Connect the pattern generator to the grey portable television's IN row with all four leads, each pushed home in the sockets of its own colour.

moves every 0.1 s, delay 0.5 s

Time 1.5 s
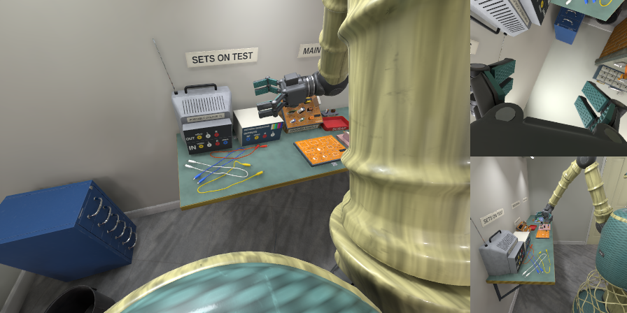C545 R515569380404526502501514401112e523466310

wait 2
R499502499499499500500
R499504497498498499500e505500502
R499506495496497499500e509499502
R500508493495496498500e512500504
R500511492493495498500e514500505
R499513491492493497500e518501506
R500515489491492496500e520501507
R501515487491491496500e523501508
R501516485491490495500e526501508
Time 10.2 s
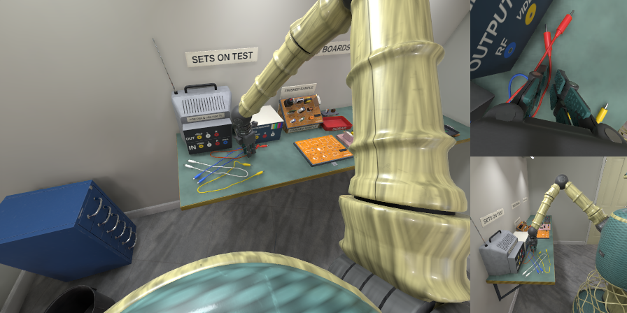C545 R516651406521597513555500416018e558498352

R500500500
hold
hold
hold
hold
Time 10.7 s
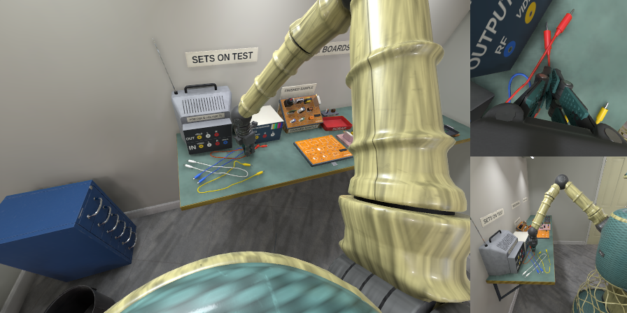C545 R516651406521597513555500416003e558498352

R499496492500497500500
R498492484500492500500
R497490478500485501500e510487488
R498491477500480501500e514489489
R500495480499480500500e512491490
R500497484499484500518e509494493
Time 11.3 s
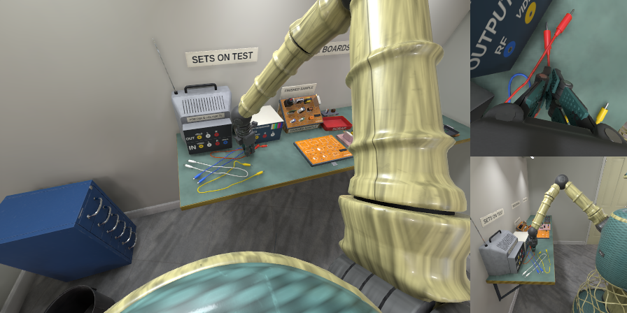C545 R516651406521597513555500416002e558498351

R499498491500491500500e506497496
hold
hold
R500500501
R503495504499499501500
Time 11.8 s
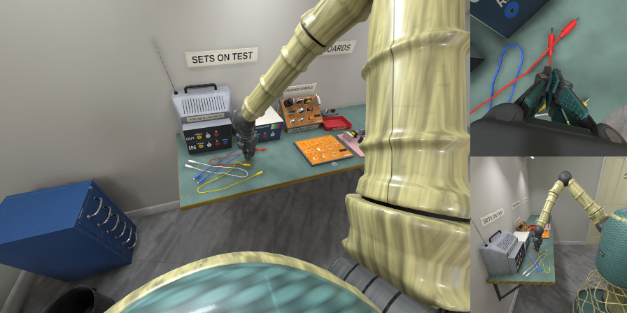C545 R515647395515597518578500437002e561492346

R506491509497499502524
R510492515494499504500
R512495518492499505500
R510498516492498505500
R507499511493498505500
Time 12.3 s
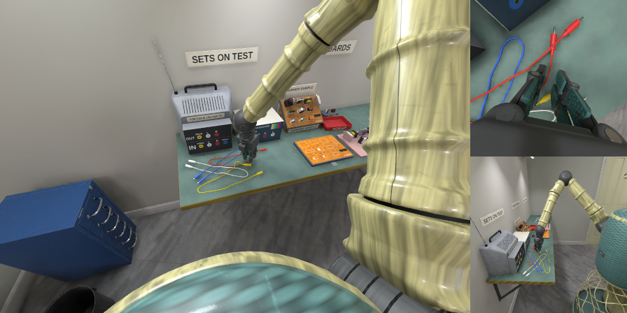C545 R515646394514597519581500441021e563491345

R504499506496499503500
hold
hold
hold
R507500506501509498477e495497500
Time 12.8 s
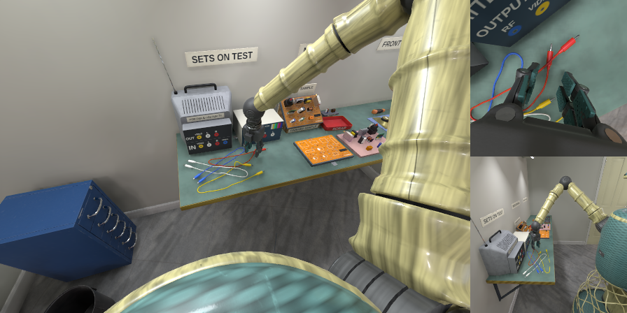C545 R520643402506600508583500444045e582499346

R515499512502519496500e487493500
R519499516503525495500e480490499
R521499517505528494500e477489499
R521500517505527494500e475491501
R519502516505523495500e475493502
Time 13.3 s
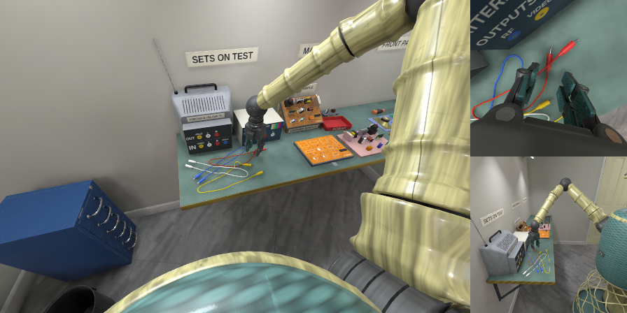C545 R521643403504600506582500443044e588502347

R514508511503515497500
R508512505502507498500
R504516502
R501516500
R500510500500500500500
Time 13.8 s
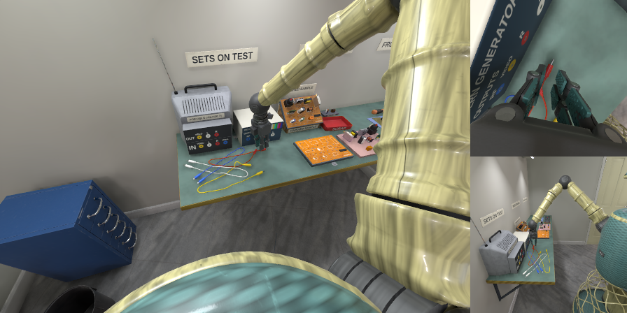C545 R532644412517598507546499411022e578498347

R500503500500500500479
hold
hold
R499500499
hold
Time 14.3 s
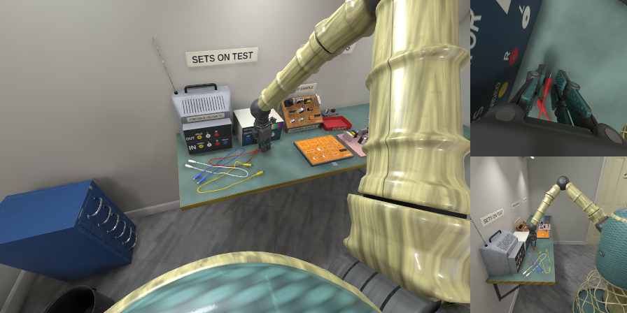C545 R536651414520598508537500407022e571500351

hold
R500500500
hold
hold
R503492499500501500500e507496496
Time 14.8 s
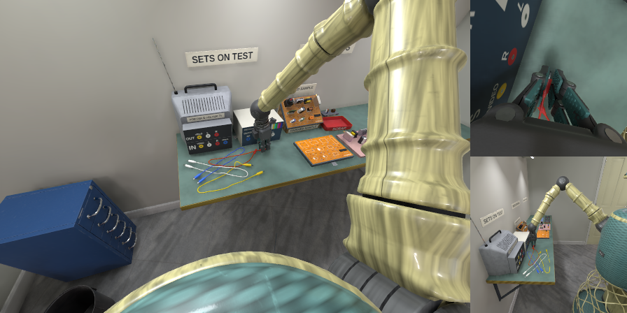C545 R536651414520598508537500407011e570500351

R507484497500504500500e509491491
R513483493501509498500e505488489
R517489488501513497500e498488490
R518499487501515496500e491491494
R517507488501514496500
R512513491500510497500
R505514496500505499510
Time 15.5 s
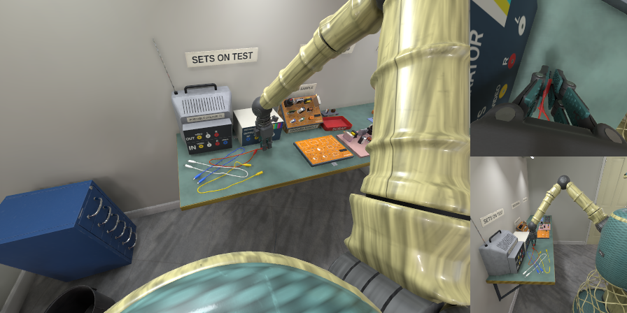C545 R538647414520598507533500406011e572499349

R502509499
hold
hold
R499498500
R497492499500500501500
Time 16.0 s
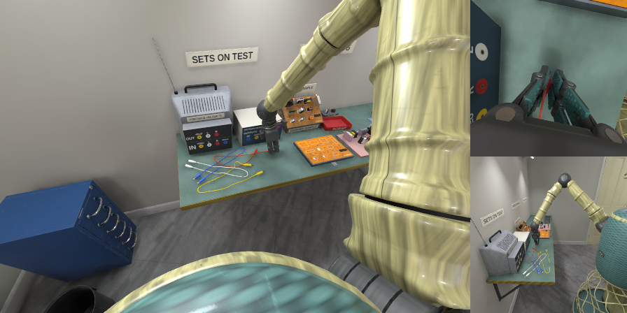C545 R546649408527596503511500401011e569495347

R494485499500500503500
R487484498499500508500e529498491
R482487498498500512523e540504492
R482492498498500512500e536507495
R485495499499500510500
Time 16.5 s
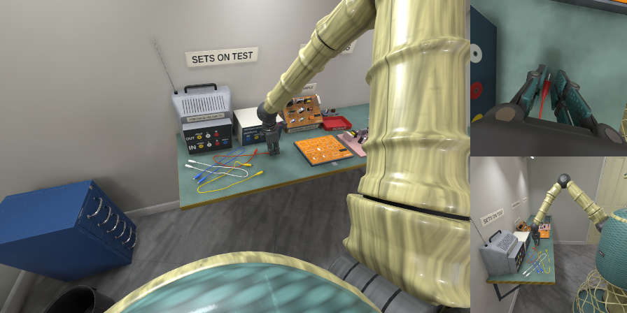C545 R546650408527596503510500401021e568496348

R490497499500500506500
hold
R499500500500500501500
hold
hold
